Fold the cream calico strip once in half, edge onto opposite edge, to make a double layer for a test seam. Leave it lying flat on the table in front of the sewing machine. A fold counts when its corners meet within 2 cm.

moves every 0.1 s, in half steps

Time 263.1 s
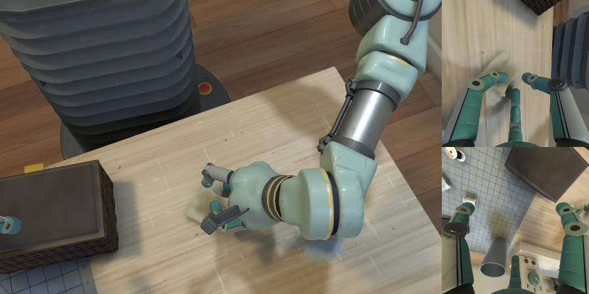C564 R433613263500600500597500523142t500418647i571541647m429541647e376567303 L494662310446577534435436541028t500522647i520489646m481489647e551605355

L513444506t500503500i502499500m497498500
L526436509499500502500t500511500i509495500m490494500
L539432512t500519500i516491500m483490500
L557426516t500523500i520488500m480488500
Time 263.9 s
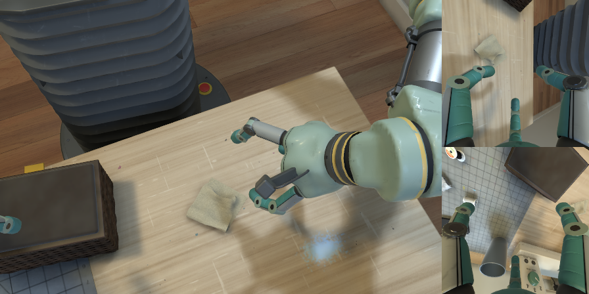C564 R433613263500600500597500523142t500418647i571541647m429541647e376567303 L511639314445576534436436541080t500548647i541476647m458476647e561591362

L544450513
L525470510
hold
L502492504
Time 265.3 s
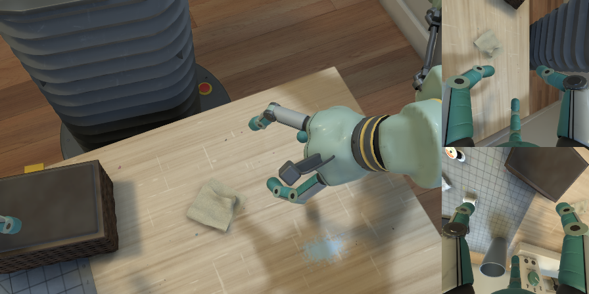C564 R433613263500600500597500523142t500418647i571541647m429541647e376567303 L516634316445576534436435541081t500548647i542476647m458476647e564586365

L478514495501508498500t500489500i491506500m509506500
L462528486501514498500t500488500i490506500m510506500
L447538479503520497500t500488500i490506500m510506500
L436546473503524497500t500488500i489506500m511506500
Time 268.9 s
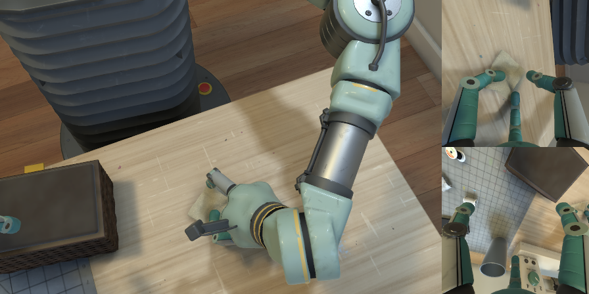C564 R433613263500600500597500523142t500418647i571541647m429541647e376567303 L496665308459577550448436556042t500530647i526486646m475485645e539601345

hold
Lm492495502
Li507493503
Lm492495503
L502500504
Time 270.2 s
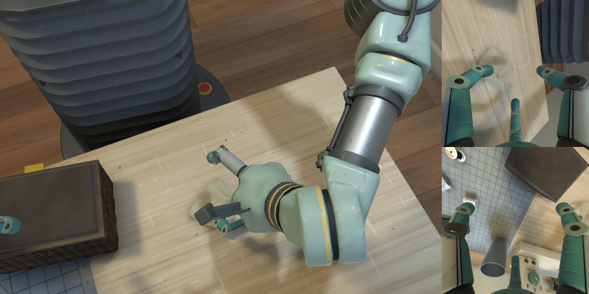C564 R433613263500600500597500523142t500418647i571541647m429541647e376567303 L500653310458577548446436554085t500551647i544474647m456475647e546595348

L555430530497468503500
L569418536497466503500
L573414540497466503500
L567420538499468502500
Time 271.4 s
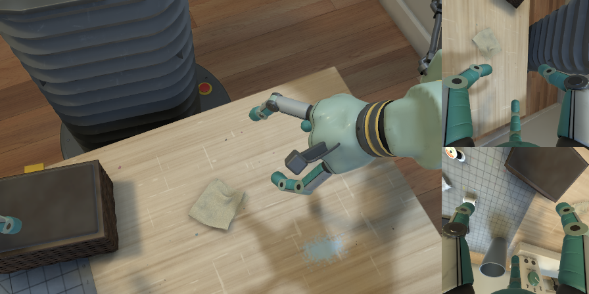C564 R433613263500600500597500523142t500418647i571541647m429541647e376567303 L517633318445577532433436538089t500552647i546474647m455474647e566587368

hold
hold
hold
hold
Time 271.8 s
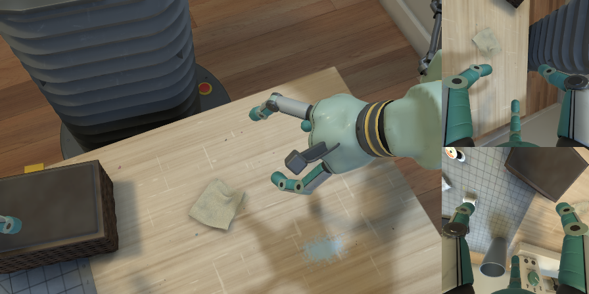C564 R433613263500600500597500523142t500418647i571541647m429541647e376567303 L517633318445577532433436538089t500552647i546474647m455474647e566587368

done
